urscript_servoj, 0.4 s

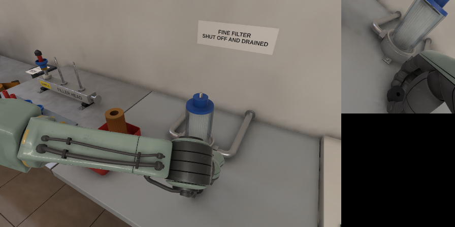R joints 77 9 70 37 -66 -78, 304 -416 21, 1 0 -100, 98 -19 1, 28, tips 20 32 148, 32 79 150, 8 79 149, -13 48 74. Torso joints 839. Camera -37 -446 504, 78 22 -59, 26 -97 -2
servoj([1.3369, 0.1485, 1.2137, 0.6519, -1.1485, -1.3527])
rq_move(193)
set_thumb([0.020, 0.032, 0.148])
set_index([0.032, 0.079, 0.150])
set_middle([0.008, 0.079, 0.149])
set_ring([-0.013, 0.048, 0.074])
set_torso([0.839])

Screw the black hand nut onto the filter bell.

servoj([1.3416, 0.1511, 1.2896, 0.6440, -1.2558, -1.3662])
rq_move(226)
set_thumb([0.023, 0.064, 0.137])
set_index([0.029, 0.061, 0.144])
set_middle([0.007, 0.065, 0.143])
set_ring([-0.013, 0.050, 0.070])
